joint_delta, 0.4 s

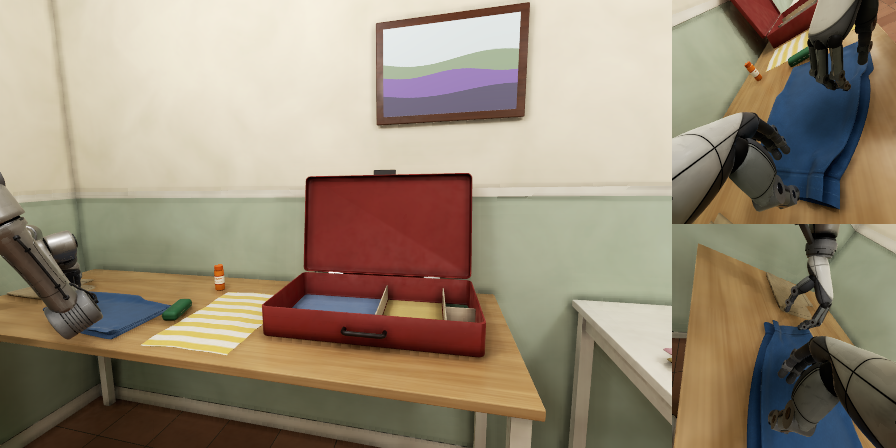R joints 19 16 -53 124 16 -88 21, 445 20 88, -6 -5 -100, 68 73 -8, 48, tips 13 19 134, 25 83 135, 6 83 135, -12 83 131. L joints 20 38 -29 115 51 -76 -9, 558 199 87, -5 6 -100, -57 82 8, 47, tips 13 -19 134, 25 -83 136, 6 -82 135, -11 -83 132. Torso joints 814. Base. Camera -449 -1246 509, 95 29 -14, 28 -96 -2

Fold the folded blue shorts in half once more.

R597464489385623598380499t500500500i500500500m500500500r500501500 L575516509366661530287499t500500500i500500500r500500500 B500500500
